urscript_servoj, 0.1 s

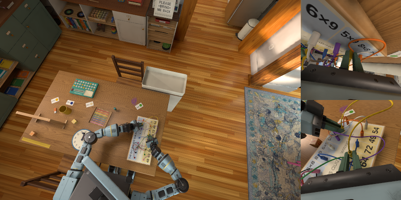R joints 108 68 -94 122 -133 34 39, 549 -228 85, 63 43 -64, 57 -82 1, 11. L joints 114 6 -99 69 74 -34 -163, 648 -125 65, 41 -59 -70, 82 57 0, 12. Torso joints 333. Base. Camera 446 -217 1417, 34 4 -94, 21 -98 4
servoj([1.8863, 1.1860, -1.6386, 2.1314, -2.3290, 0.5990, 0.6819]) # right
rq_move(229) # right
servoj([1.9948, 0.0991, -1.7244, 1.2100, 1.2875, -0.5893, -2.8411]) # left
rq_move(228) # left
set_torso([0.333])
set_base([0.000, 0.000, 0.0000])

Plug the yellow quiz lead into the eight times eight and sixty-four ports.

servoj([1.8744, 1.1847, -1.6361, 2.1281, -2.3435, 0.5918, 0.6901]) # right
rq_move(255) # right
servoj([1.9991, 0.1041, -1.7241, 1.2181, 1.2871, -0.5945, -2.8370]) # left
rq_move(255) # left
set_base([0.000, 0.000, 0.0002])
